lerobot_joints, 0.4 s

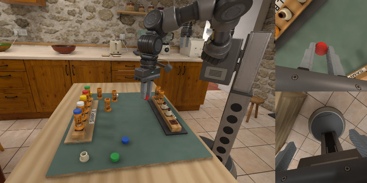R joints 149 3 -96 112 -57 52 -148, 317 15 1144, 0 0 -100, 0 -100 0, 110. L joints 21 125 -41 108 -64 26 85, 238 671 974, 0 1 -100, 17 98 1, 24. Torso joints 646. Base. Camera -49 1160 1222, 52 -77 -38, -82 -58 5
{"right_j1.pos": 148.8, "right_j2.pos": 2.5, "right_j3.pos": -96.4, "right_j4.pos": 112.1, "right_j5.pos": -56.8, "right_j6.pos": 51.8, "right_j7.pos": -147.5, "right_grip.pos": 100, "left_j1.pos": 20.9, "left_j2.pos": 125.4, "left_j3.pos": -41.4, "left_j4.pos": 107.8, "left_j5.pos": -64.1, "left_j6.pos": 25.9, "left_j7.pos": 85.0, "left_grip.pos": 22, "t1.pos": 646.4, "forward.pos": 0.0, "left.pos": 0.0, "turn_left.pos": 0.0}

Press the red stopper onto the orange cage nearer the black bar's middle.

{"right_j1.pos": 148.9, "right_j2.pos": 2.5, "right_j3.pos": -96.4, "right_j4.pos": 112.0, "right_j5.pos": -56.8, "right_j6.pos": 51.8, "right_j7.pos": -147.5, "right_grip.pos": 100, "left_j1.pos": 25.3, "left_j2.pos": 129.2, "left_j3.pos": -35.5, "left_j4.pos": 128.5, "left_j5.pos": -63.9, "left_j6.pos": 24.4, "left_j7.pos": 103.7, "left_grip.pos": 1, "t1.pos": 646.1, "forward.pos": 0.0, "left.pos": 0.0, "turn_left.pos": 0.0}
